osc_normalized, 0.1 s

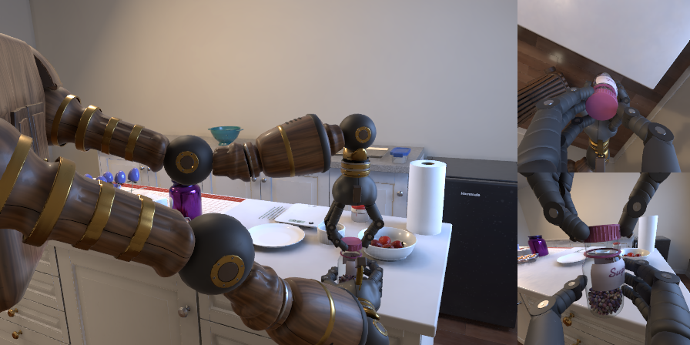R 718 88 104, 40 91 2, 91 -40 1, 47, tips 0 -32 145, 23 33 147, 0 33 146, -23 32 146. L 721 86 181, -2 -1 -100, 91 -41 -2, 40, tips 0 26 144, 23 -23 146, 0 -32 147, -23 -19 145. Camera 285 -648 540, 29 93 -24, 95 -31 -3

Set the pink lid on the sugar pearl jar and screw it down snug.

[-0.001, 0.010, -0.001, 0.000, 0.000, 0.000, 0.48, 0.000, 0.000, 0.000, 0.000, 0.000, 0.000, 0.000, 0.000, 0.000, 0.000, 0.000, 0.000, -0.002, 0.007, -0.010, 0.000, 0.000, 0.000, 0.60, 0.000, 0.000, 0.000, 0.000, 0.000, 0.000, 0.000, 0.000, 0.000, 0.000, 0.000, 0.000]
